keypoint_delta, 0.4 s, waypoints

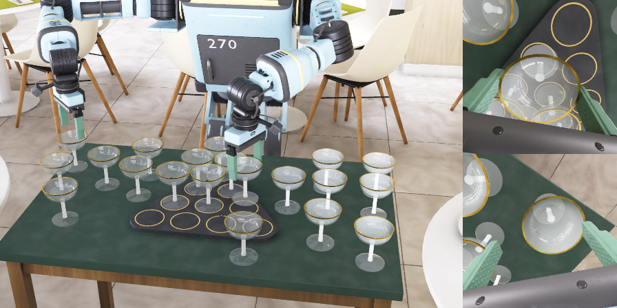R -473 817 1680, -1 100 0, -58 -1 81, 106. L 31 816 1436, 1 100 1, -64 1 -77, 91. Base. Camera 960, 0 48 88, 100 1 0

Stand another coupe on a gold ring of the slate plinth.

R500500500 L503511501504500503496500495 B500500500
